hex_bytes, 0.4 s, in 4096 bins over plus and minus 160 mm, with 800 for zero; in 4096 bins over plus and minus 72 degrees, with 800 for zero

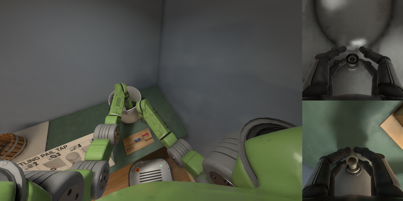R -54 756 382, -3 97 24, -44 21 -88, 5, tips 19 -11 145, 18 10 145, -18 15 145, -18 -15 145. L -136 744 420, 26 96 -12, 41 0 91, 30, tips 18 23 147, 18 -23 147, -18 -23 147, -18 23 146. Base. Camera 820, 0 82 58, 100 0 0

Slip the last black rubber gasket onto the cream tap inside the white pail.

800800800800800800FFF8008008008008008008008008008008008007B280481E800800800C298008008008008008008008107FC800800800800800800
